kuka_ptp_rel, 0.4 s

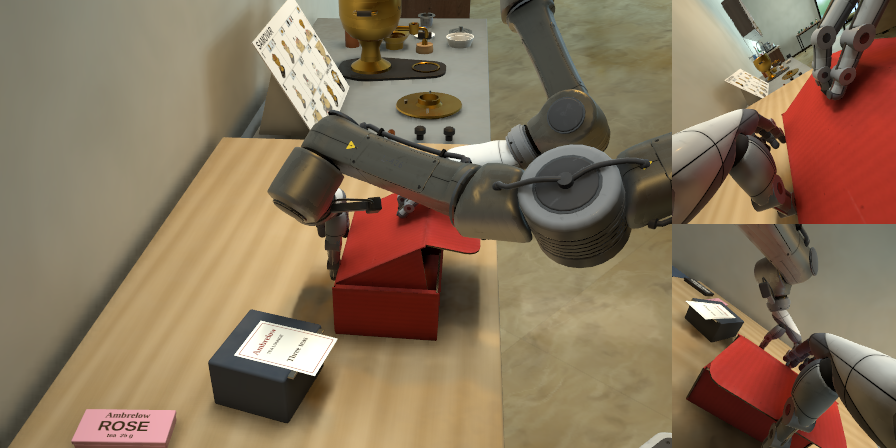R joints 87 28 -117 120 17 -89 136, 580 12 916, 33 -1 -94, 94 -1 33, 104, tips 8 -14 132, 25 113 135, 7 113 136, -12 113 131. L joints 61 19 -46 52 94 -65 -55, 741 14 857, -7 -15 -99, -13 98 -14, 79, tips 11 -3 134, 25 -98 135, 6 -99 135, -11 -99 131. Torso joints 762. Base. Camera 563 984 1493, 16 -84 -51, -99 -16 -4

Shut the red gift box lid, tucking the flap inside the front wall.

R: PTP_REL {A1 -0.79, A2 -1.40, A3 -2.12, A4 -4.99, A5 -4.78, A6 -0.52, A7 1.48}
R: GRIP(94.5)
R: SET_thumb({thumb_x 0.8, thumb_y 2.2, thumb_z 0.1})
L: PTP_REL {A1 0.06, A2 0.09, A3 0.03, A4 0.14, A5 0.00, A6 -0.07, A7 0.13}
L: GRIP(79.2)
